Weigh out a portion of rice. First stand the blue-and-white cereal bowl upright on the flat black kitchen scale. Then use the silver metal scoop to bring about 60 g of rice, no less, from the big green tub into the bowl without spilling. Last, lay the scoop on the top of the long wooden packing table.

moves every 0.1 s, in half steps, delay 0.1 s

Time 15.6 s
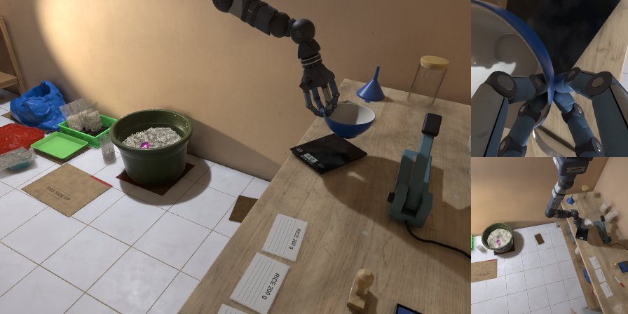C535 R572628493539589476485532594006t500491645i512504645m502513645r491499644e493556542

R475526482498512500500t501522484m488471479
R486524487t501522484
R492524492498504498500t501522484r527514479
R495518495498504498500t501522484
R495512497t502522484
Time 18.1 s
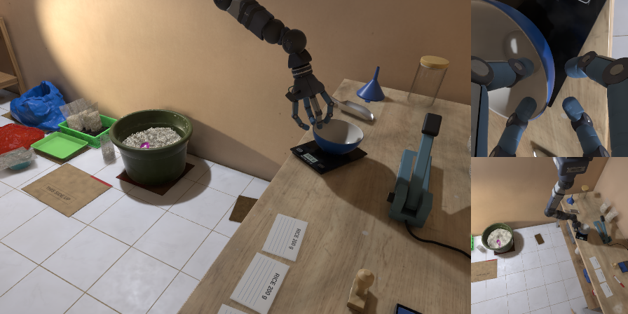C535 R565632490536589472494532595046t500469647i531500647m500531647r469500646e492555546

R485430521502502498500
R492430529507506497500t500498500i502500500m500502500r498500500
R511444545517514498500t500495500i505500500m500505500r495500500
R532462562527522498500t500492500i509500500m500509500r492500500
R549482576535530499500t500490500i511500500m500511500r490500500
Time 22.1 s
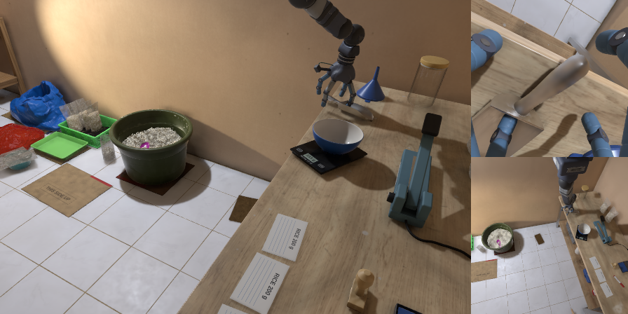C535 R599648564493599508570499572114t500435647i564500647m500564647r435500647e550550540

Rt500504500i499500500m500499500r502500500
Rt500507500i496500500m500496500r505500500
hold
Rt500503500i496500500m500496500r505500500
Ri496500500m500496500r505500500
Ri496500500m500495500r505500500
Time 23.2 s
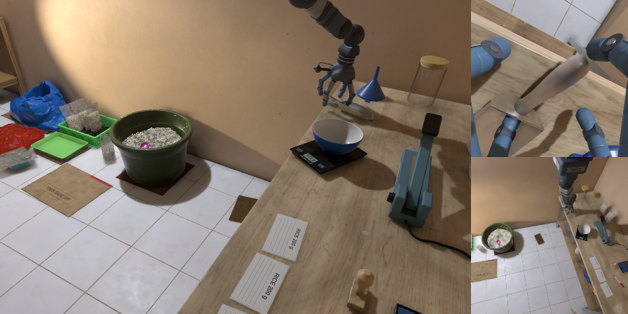C535 R599648564493599508570500572093t500444647i553500647m500553647r447500647e550550540

Rt500504500i495500500m500495500r505500500
Rt500505500i500500499m500495500r500500499
Rt500505500m500495500r499500500
Rt500505500m500495500
Rt500505500m500495500
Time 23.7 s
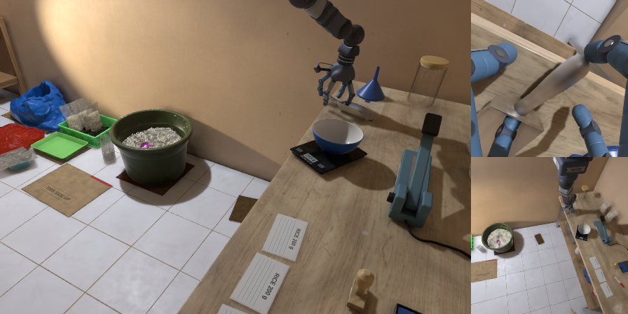C535 R599648564493599508570500572078t500451647i552500646m500546647r447500647e550550540

Rt500505500m500495500
Rt500505500i500500501m500494500
Rt500506500m500494500
Rt500506500m500494500
Rt500506500m500494500
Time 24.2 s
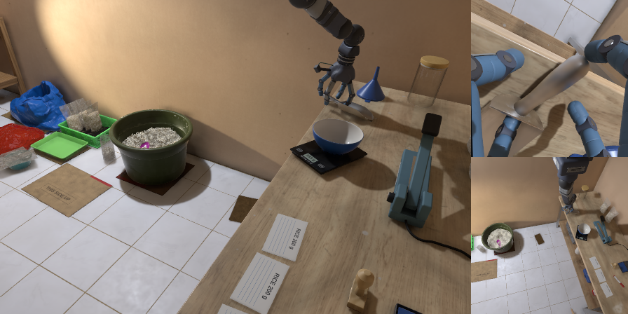C535 R599648564493599508570500572062t500460647i553500647m500538647r447500647e550550540

Rt500506500m500494500
Rt500506500m500494500
Rt500506500m500494500
Rt500506500m500494500
Rt500506500m500494500
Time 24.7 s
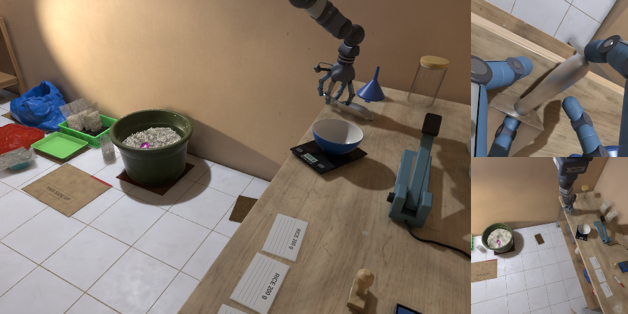C535 R599648564493599508570500572044t500469647i553500647m500529647r447500647e550550540

Rt500506500m500494500
Rt500506500m500494500
Rt500506500m500494500
Rt500506500m500494500
Rt500506500m500494500
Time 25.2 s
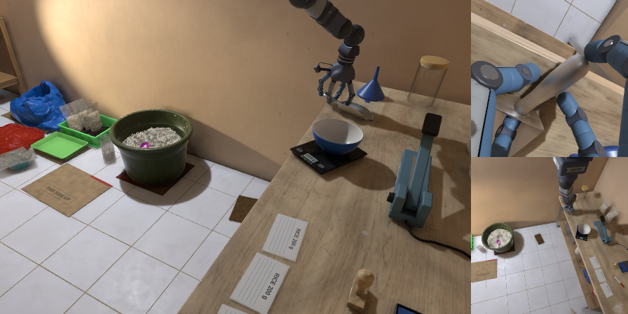C535 R599648564493599508570500572026t500479647i553500647m500520647r447500647e550550540

Rt500506500m500494500
Rt500506500m500494500
Rm500493500
Rt500509495i486500498m500486492r514500498
Rt500517489i472500494m500473482r529500494
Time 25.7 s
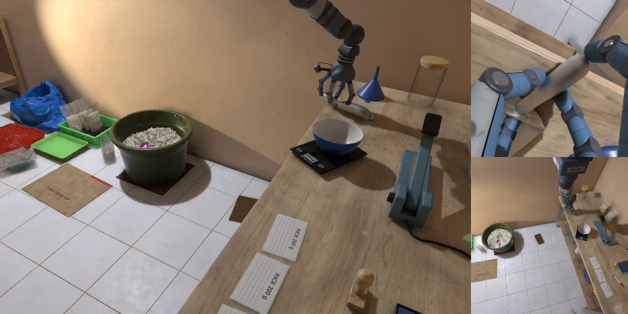C535 R599648564493599508570500572016t500484648i552500647m500516649r447500647e550550540

Rt500524483i462500488m500465472r539500488
Rm500466475r537500489
Rt500523485
Rt500522486m500467476
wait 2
R500494500498500500500
R500488500496500499500
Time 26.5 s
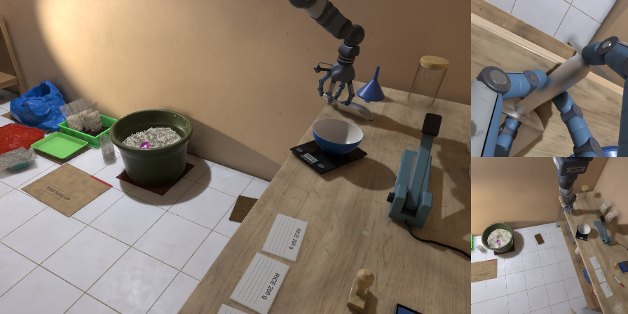C535 R599648564493599507570500572013t500485646i550500646m500514647r450500646e550551540

R502480502493500496500
R503470503491500494500
R507460506494500490500
R513450505497500485500
R517448508500500482500
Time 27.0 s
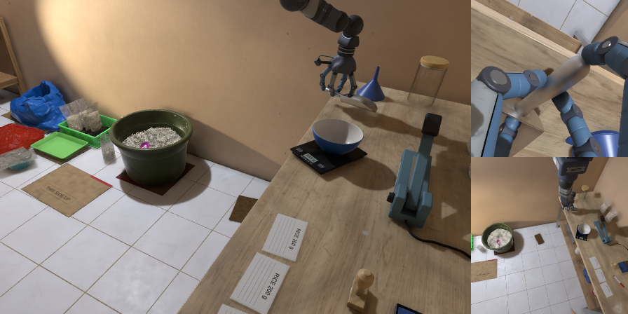C535 R601639565500600502570498572013t500485646i550500646m500514647r450500646e542554540

R519454508504500480500
R517466508505500485500
R511478505503500488500
R507488504
hold
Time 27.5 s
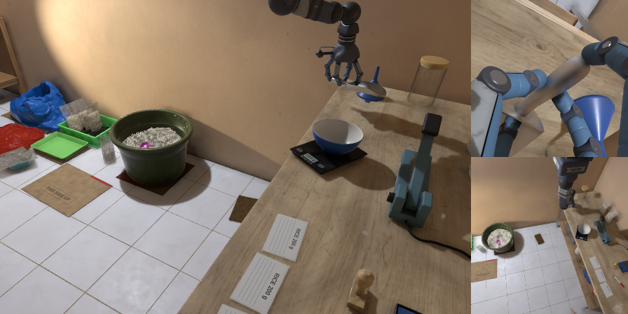C535 R604631567512599505569488572013t500485646i550500646m500514647r450500646e536556539

hold
hold
hold
B497500500
B491500500
B484500500
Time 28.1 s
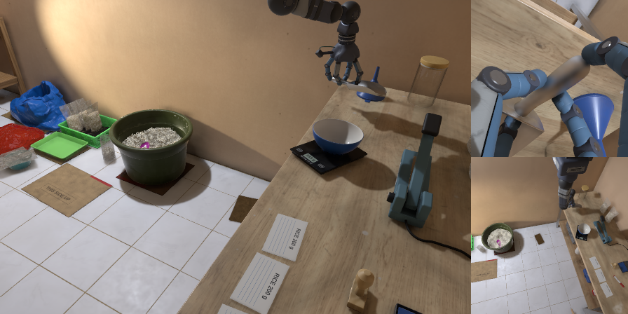C535 R603631567512599505569488571013t500485646i550500646m500514647r450500646e534556540

B478500500
B472500500
B465500500
B459500500
B455500500
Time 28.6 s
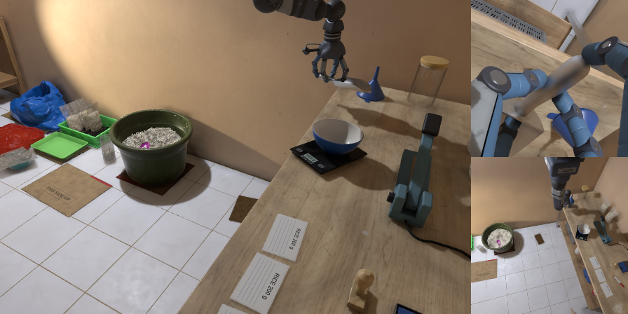C535 R589631575512599505569488571013t500485646i550500646m500514647r450500646e520556547

B450500500
B445500500
B441500500
Rm501467475r536501489 B437500500
B434500500
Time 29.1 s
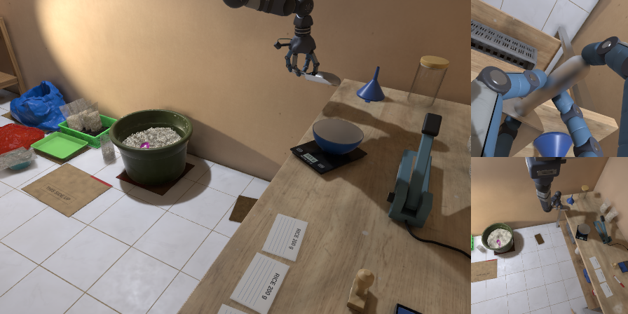C535 R562631589512599505569488571013t500485646i550500646m500514647r450500646e493556561

B431500500
B429500500
B428500500
B427500500
B426500500
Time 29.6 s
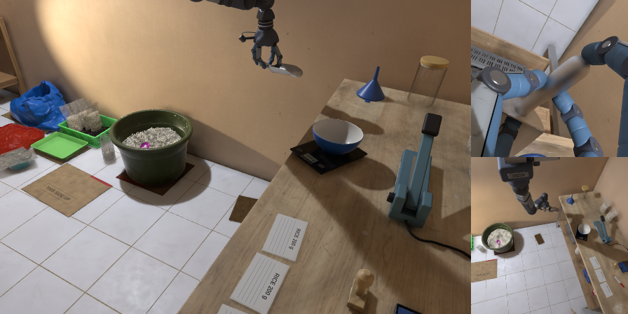C535 R528631607512599505569488571013t500485646i550500646m500514647r450500646e459556579

B426500500
B427500500
B428500500
B430500500
B433500500
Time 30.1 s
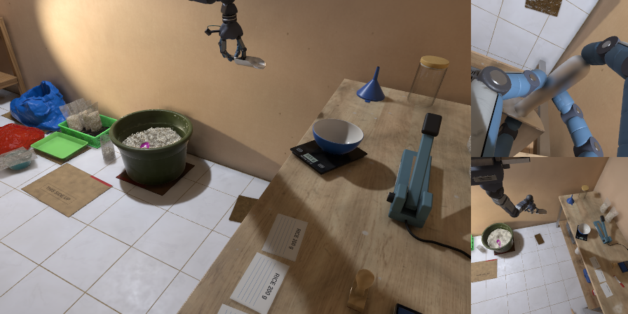C535 R493631625512599505569488571013t500485646i550500646m500514647r450500646e424556597

B436500501
Rt500521487i464501489r536499489 B439500501
B443500500
B447500499
B452500500
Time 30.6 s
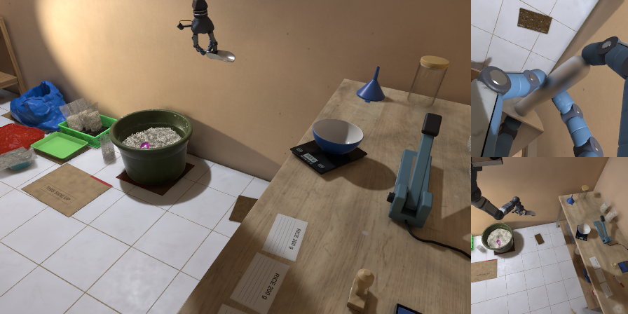C535 R464631640512599505569488572013t500485646i550500646m500514646r450500646e396556612

B458500500
B463500500
B469500500
B475500500
B481500500
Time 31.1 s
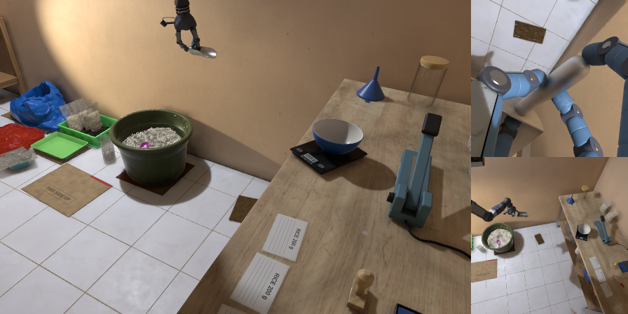C535 R448631649512599505569488572013t500485646i550500646m500514646r450500646e379556621

B487500500
hold
Rr536501489
hold
hold
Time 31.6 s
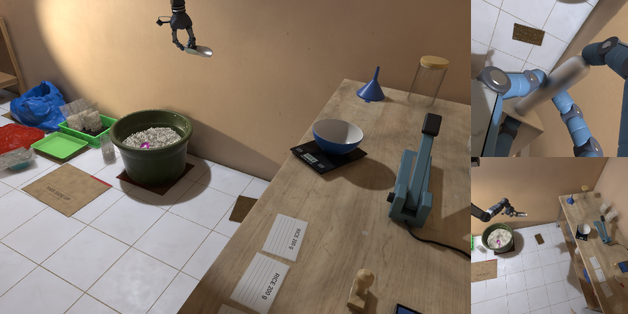C535 R445631650512599505569488572013t500485646i550500646m500514646r450500646e376556622

hold
R500500500
R500504500
R500510500e500510500
R500516500e500520500
R500522500e498528500
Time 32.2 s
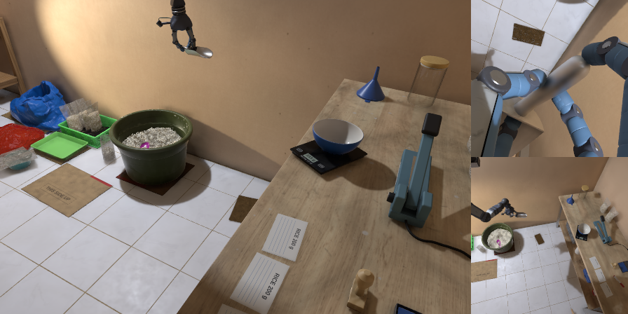C535 R445633650512599505569488572013t500485646i550500646m500514646r450500646e376558622

R500528500e500532500
R500536500e500538500
R500542500e500542500
R500546500e500542500
R500552500e502540500
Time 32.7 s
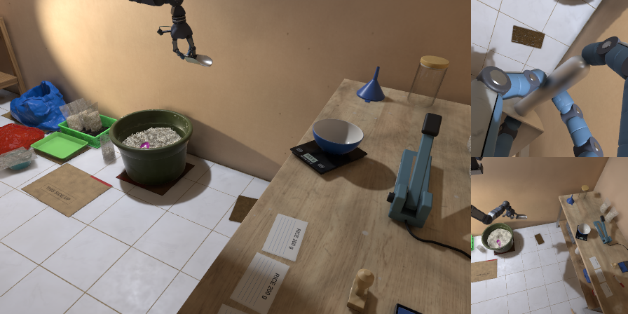C535 R445643650512599505569488572013t500485646i550500646m500514646r450500646e376568622

R500546500e502540500
R500542500e500540500
R502538500e500540500
R500540500e500540500
R500536500e498540500
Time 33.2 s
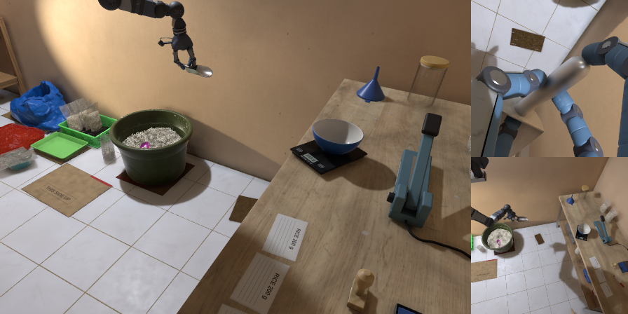C535 R445655650512599505569488572013t500485646i550500646m500514646r450500646e376579622

R500538500e500540500
R500538500e500540500
R500538500e500540500
R500540500e500540500
R500540500e500540500
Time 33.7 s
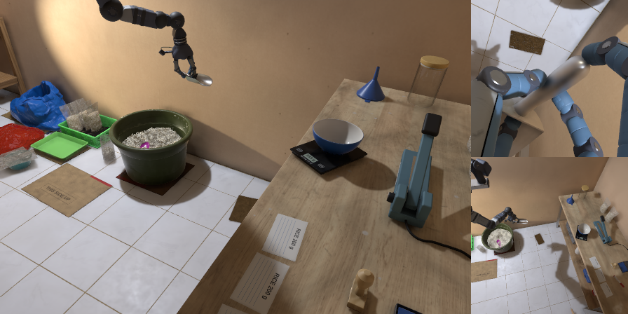C535 R445666650512599505569488572013t500485646i550500646m500514646r450500646e376589622

R500538500e500540500
R500538500e500540500
R500538500e500540500
R500538500e500540500
R502538500e500540500
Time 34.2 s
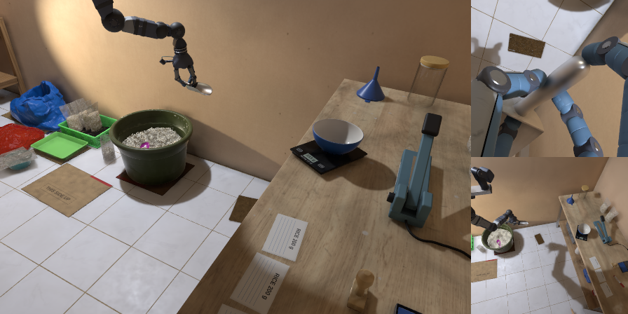C535 R445677650512599505569488572013t500485646i550500646m500514646r450500646e376600622

R500540500e500542500
R500540500t500520488i464499490r536502489e500542500
R500538500e498542500
R500542500e500542500
R500542498e500542500
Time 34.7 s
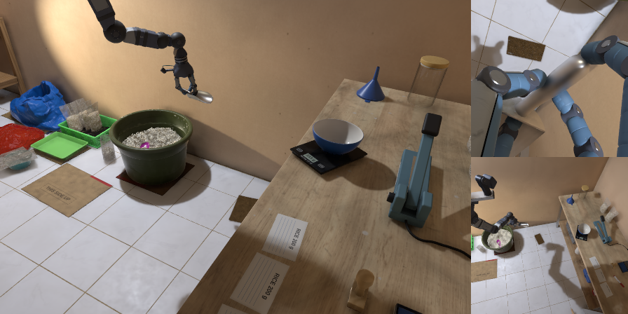C535 R445688650512599505569488572013t500485646i550499646m500514646r450501646e376611622

R500540498i464502490r536499489e500542500
R502540500e500542500
R500540500e500542500
R500542500e500542500
R500544500e500542500
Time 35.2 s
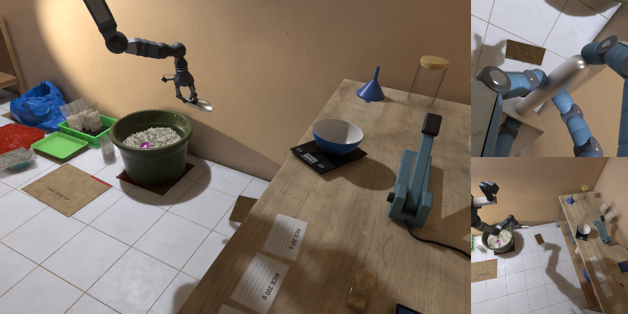C535 R445699650512599505569488572013t500485646i550499646m500514646r450500646e376623622

R500540500e500542500
R500538500e498542500
R500542500e500542500
R500542500e500542500
R500540500e500542500
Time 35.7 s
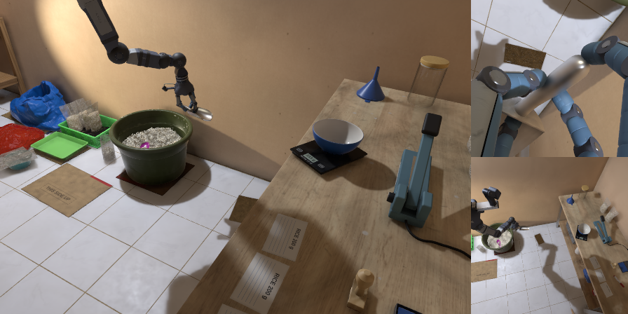C535 R445710650512599505569488572013t500485646i550500646m500514646r450500646e376634622

R500540500e500542500
R500540500i464502489m501467475e500542500
R500540500e500542500
R500540500e500542500
R500542500e500542500
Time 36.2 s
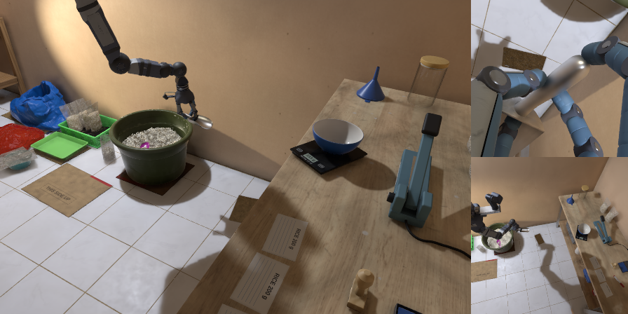C535 R445721650512599505569488572013t500485646i550500646m500514646r450500646e376645622

R500538500e500542500
R500532500e498542500
R500526500e498540500
R500520500e498528500
R502512500e500514500
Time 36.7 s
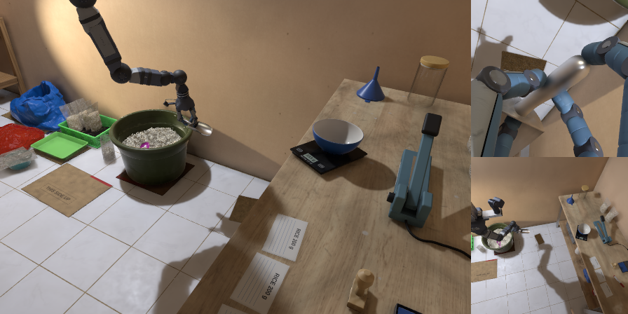C535 R445730650512599505569488572013t500485646i550500646m500514646r450500646e376655622

R502506500e500504500
hold
hold
R500502500
R500510500e500508500
R500520500e500520500
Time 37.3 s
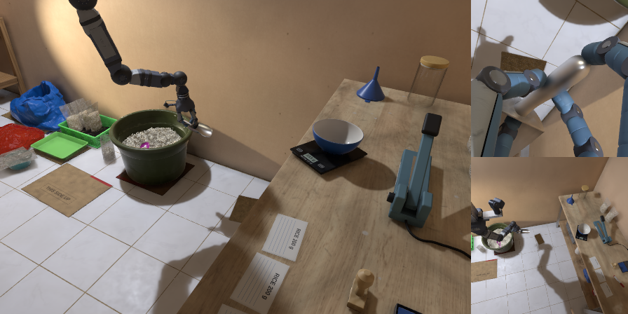C535 R445731650512599505569488572013t500485646i550500646m500514646r450500646e376656622

R500530500e498534500
R500540500e500542500
R500550500e500544500
R500554500e502542500
R500548500e500542500
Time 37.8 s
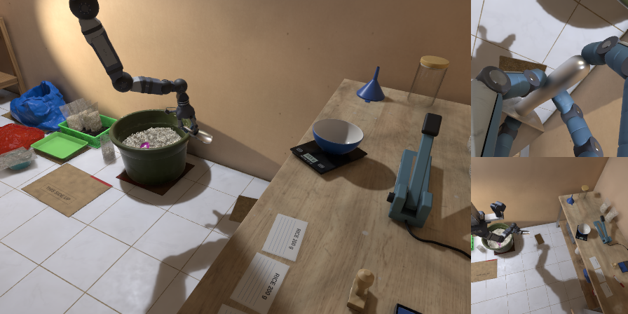C535 R445742650512599505569488572013t500485646i550500646m500514646r450500646e376665622

R500542500e498542500
R500540500e498542500
R500542500e500542500
R500542500e500542500
R500542500e500542500
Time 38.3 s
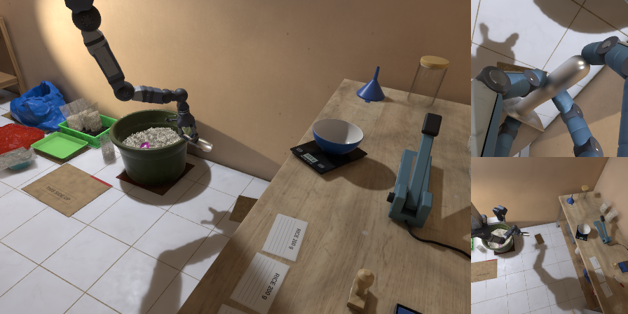C535 R445755650512599505569488572013t500485646i550500646m500514646r450500646e376678622

R500540500e500542500
R500540500e500542500
R500538500e500542500
R500540500e500542500
R500542500e500542500
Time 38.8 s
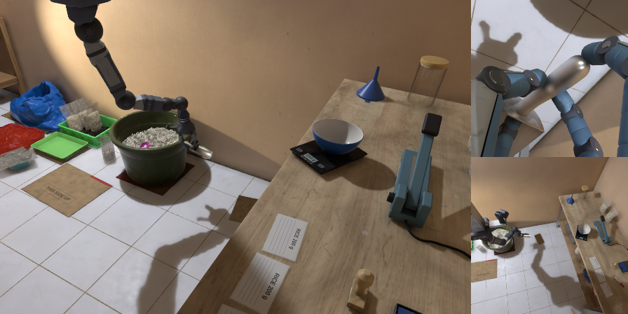C535 R445766650512599505569488572013t500485646i550500646m500514646r450500646e376689622

R500542498e500542500
R502538500t500520489i464502490r536499489e500542500
R500530500e498542500
R500518500e496532499
Re498514500
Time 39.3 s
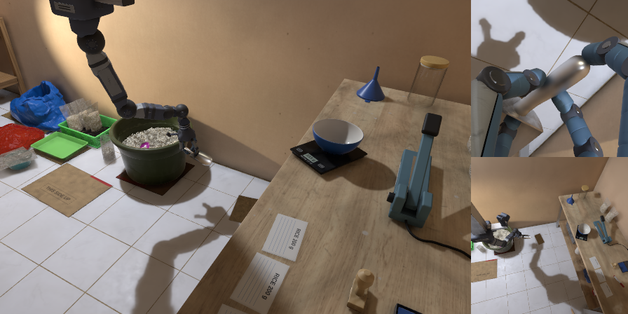C535 R445774650512599505569488572013t500484646i550500646m500514646r450499646e376698622

hold
hold
hold
Rt500521488r536502489
R502496502500506498500
R505490505503514497500
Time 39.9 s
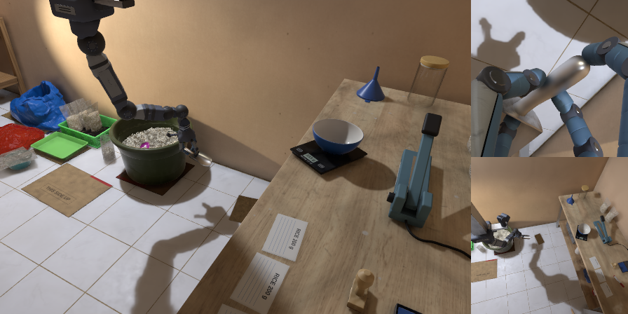C535 R445775650512599505569488571013t500484646i550500646m500514646r450499646e376700622

R508484510507528495500
R514476513511538494500
R517470516513546495500i464500490
R519466516516552493500
R519464518516554493500
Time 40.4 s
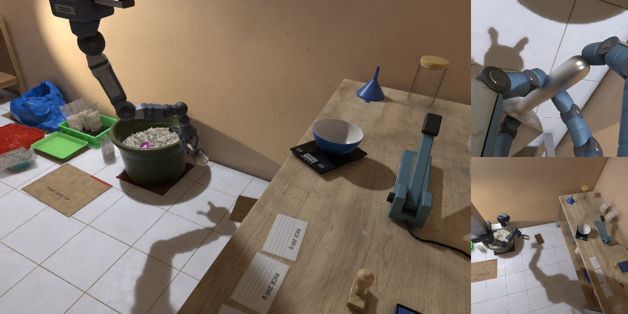C535 R448769653519598509587479544013t500484646i550500646m500514646r450499646e375701622

R517466518518552494500
R516466520520552494500
R517466518521552496500
R517466518521552496500
R517464518521552496500
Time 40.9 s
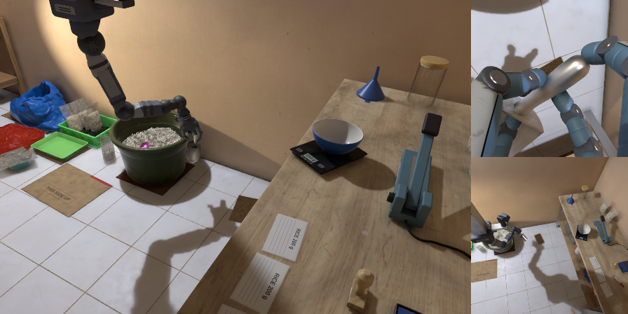C535 R453759658529595514596471493013t500484646i550500646m500514646r450500646e374701622

R516466520523550497500
R516466520525548497500
R517466518527548500500
R517466518529548500500
R516466520529548500500
